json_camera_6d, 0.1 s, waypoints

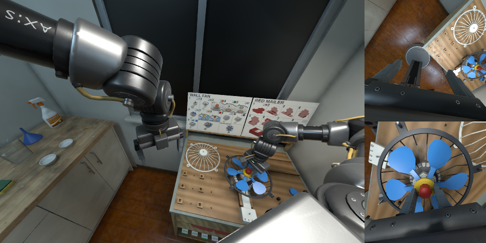R 367 271 670, 0 78 63, -46 -56 69, 40. L -67 106 401, 0 78 63, 93 -23 29, 110. Base. Head -22 39. Camera 1637, 0 -78 -63
{"right": {"position": [0.367, 0.271, 0.670], "rotation": [-0.888, 0.291, -0.356, -0.460, -0.559, 0.690], "gripper": 0.040}, "left": {"position": [-0.067, 0.106, 0.401], "rotation": [-0.371, -0.584, 0.722, 0.928, -0.234, 0.289], "gripper": 0.110}, "base": [0.000, 0.000, 0.000], "head": [-0.381, 0.680]}

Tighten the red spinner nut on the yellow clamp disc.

{"right": {"position": [0.368, 0.271, 0.669], "rotation": [-0.361, 0.588, -0.724, -0.932, -0.226, 0.282], "gripper": 0.040}, "left": {"position": [-0.066, 0.106, 0.401], "rotation": [-0.371, -0.584, 0.722, 0.929, -0.234, 0.288], "gripper": 0.110}, "base": [0.000, 0.000, -0.001], "head": [-0.395, 0.688]}
